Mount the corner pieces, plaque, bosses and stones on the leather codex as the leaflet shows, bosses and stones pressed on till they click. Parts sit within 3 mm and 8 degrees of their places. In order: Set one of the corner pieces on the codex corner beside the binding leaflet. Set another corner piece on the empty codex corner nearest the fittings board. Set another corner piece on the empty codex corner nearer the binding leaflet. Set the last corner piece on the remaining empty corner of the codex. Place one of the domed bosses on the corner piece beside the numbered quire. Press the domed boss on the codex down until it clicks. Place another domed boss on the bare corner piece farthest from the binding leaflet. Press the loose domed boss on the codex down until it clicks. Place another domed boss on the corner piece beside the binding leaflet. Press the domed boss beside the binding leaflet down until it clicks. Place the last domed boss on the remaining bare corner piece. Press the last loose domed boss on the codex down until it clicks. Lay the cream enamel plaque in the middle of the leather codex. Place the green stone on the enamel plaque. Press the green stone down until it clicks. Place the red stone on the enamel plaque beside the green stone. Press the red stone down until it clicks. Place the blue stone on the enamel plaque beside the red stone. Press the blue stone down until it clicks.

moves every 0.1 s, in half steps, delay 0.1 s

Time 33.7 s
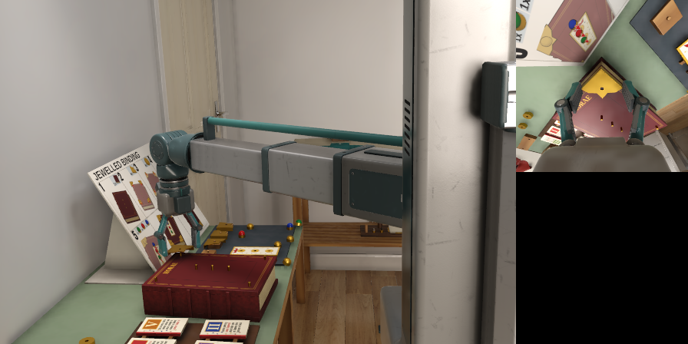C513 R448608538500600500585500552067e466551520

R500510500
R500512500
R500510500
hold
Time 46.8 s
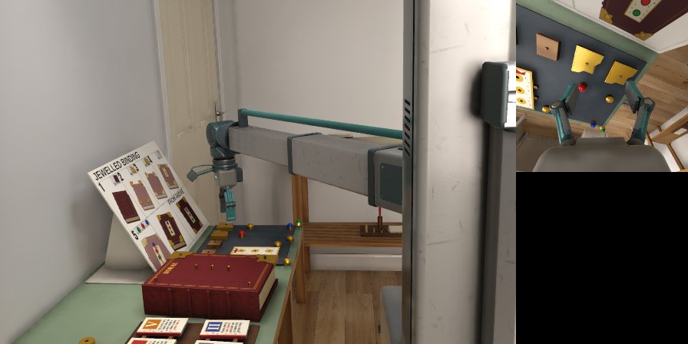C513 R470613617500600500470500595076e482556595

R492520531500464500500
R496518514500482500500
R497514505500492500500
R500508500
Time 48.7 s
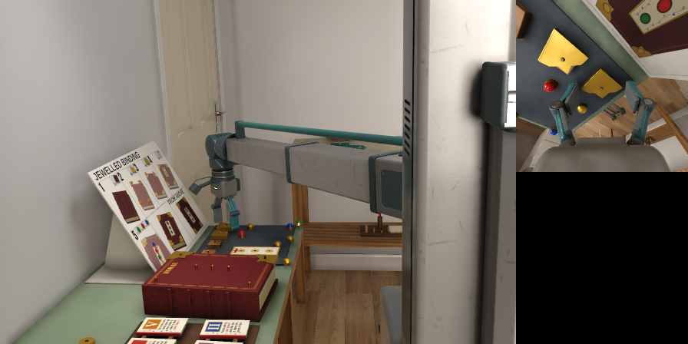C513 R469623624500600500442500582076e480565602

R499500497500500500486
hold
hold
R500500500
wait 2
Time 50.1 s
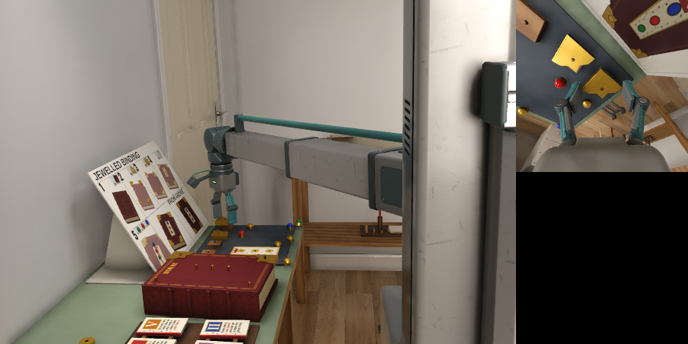C513 R468617620500600500442500582067e480560599

R469464369
R466472363500502500500
R467478361
R467478361
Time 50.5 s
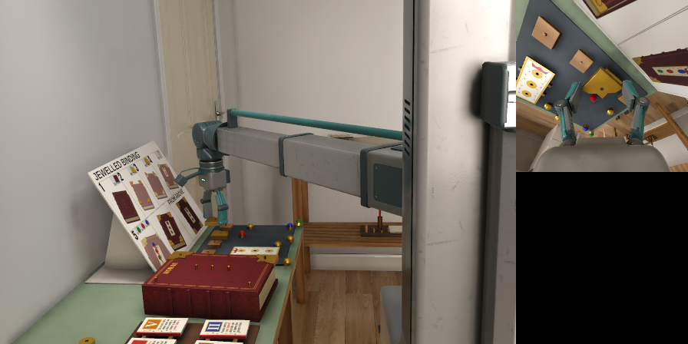C513 R462611598500600500443500582067e476554580

R467478361500502500500
R466476363
R466478363499504502500
R466480363
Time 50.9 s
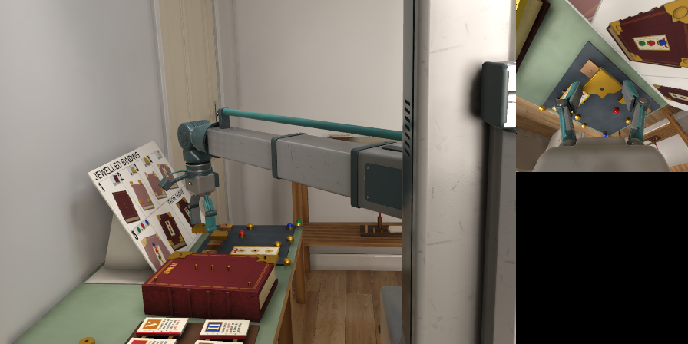C513 R457607575500600501444499583067e472551557

R467484361
R466488360498502499500
R467492361
R467496361
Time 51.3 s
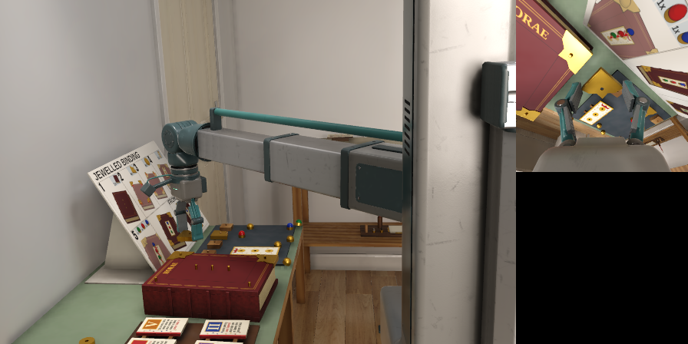C513 R451604551500600501446499584067e469548535

R467498361499502502500
R466498360
R465498361499502502500
R467498368500502500500
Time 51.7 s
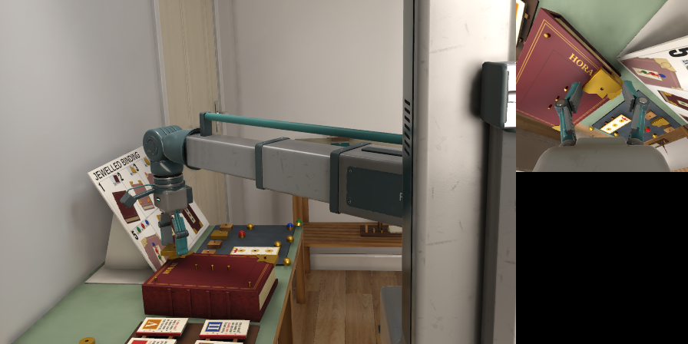C513 R446604528500600500446499584067e465548514

R470500379
R478504404500502500500
R484508430
R492510458
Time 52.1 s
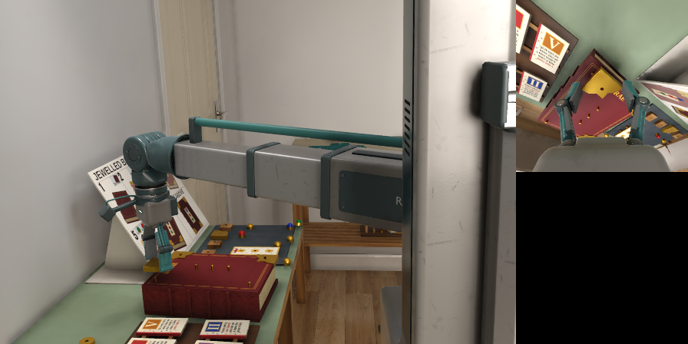C513 R441604508500600501447499585067e461548495

R496510481
hold
hold
hold
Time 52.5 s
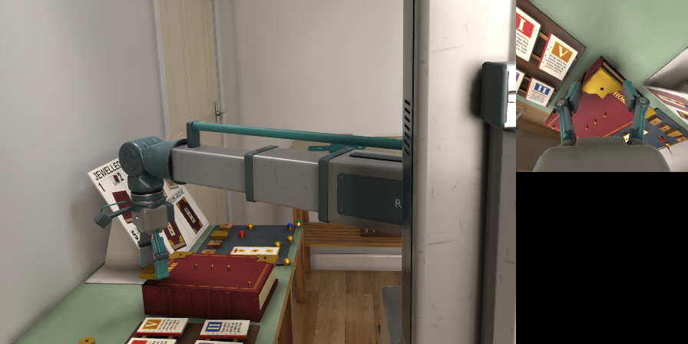C513 R440605505500600501448499585067e461549490

hold
R500502500
R500506500
R500510500
R500512500
R500512500
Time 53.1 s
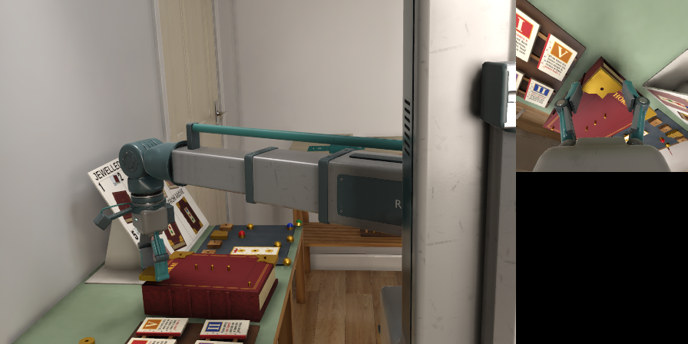C513 R440607505500600501448499585067e461550490

R500512500
R500512500499500502500
R500512500
R500510500
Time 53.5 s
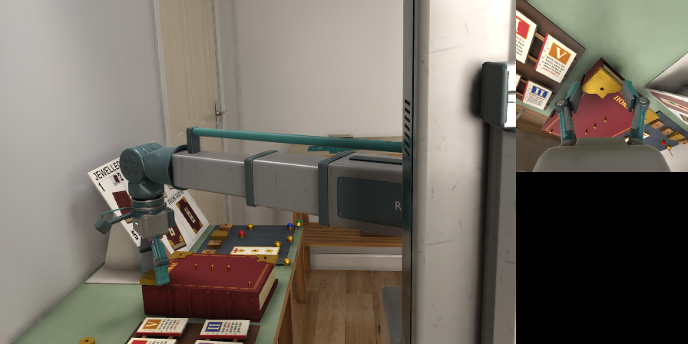C513 R440609505499600500448499585067e461552490

R500510500
R500508500
R500506500
hold
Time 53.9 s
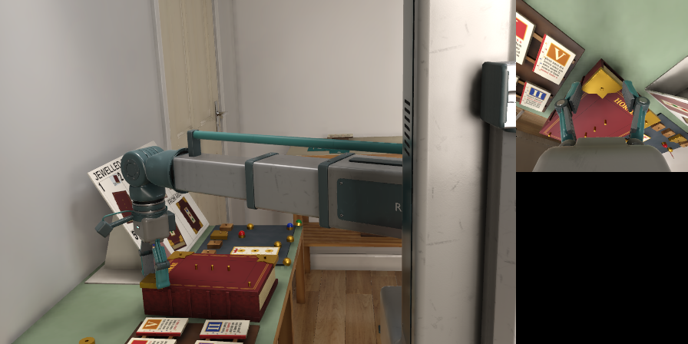C513 R440610505499600500448499585067e461554490

hold
hold
R500500500500500500510
R500500500500500500509
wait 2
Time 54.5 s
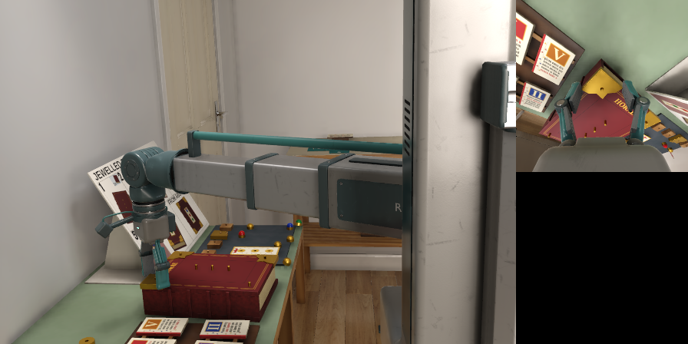C513 R440611505499600500448499585070e461554490

hold
hold
R501490503
R502474508
R508464534
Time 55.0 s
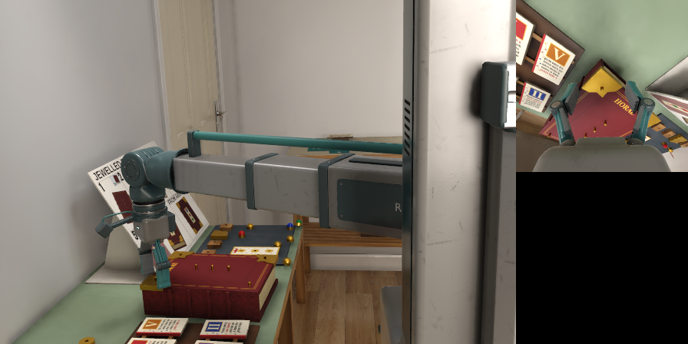C513 R440610505499600500448499585076e461554490

R517466572500498500500
R526476606
R533488625
R534496633501498498500
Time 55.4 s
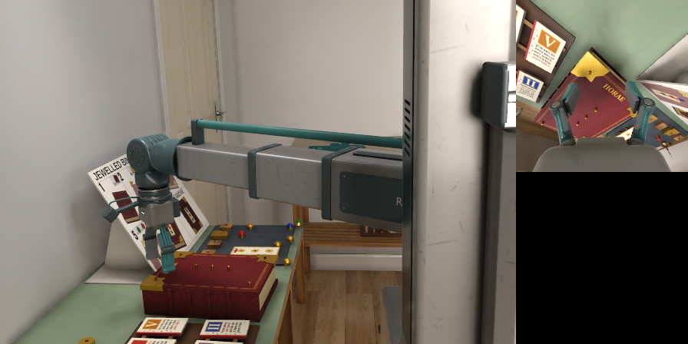C513 R442605514499600500447499585076e463549499

R534500633501498498500
R533500635
R534500633500498500500
R536502634500498500500
